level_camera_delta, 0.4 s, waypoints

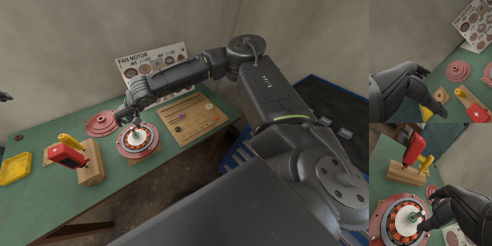R -221 404 293, -3 100 3, -99 -3 12, 43, tips 13 3 106, 19 77 107, 5 41 88, -8 33 56, -18 33 50. L -444 217 202, 0 100 0, 46 0 -89, 81, tips 13 10 103, 18 -89 104, 3 -90 105, -11 -90 102, -24 -88 86. Base. Camera 565, 0 80 60, 100 0 0

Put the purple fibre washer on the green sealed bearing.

R500500500500500500516t500486497i494512496m500495476r500500499l500500499 L500500500
